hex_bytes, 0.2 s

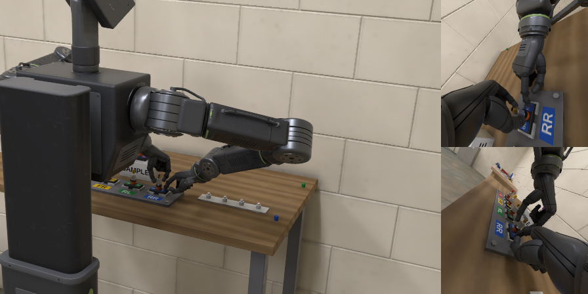R -88 691 1581, -16 98 16, -67 -22 71, 0, tips 28 65 79, 24 94 101, 5 34 54, -8 32 49, -19 31 46. L -154 649 1620, 0 100 0, -89 0 -45, 10, tips 14 -24 104, 13 -55 105, 6 -38 56, -9 -35 50, -18 -34 45. Base. Camera 1567, 2 31 95, 100 -5 0

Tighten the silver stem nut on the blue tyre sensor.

803807806800800800FFF800800800800800800800800800800800800800800800800800800800800800F4A8087B27F381184C7F480080181280080080080A7FF80C800800800
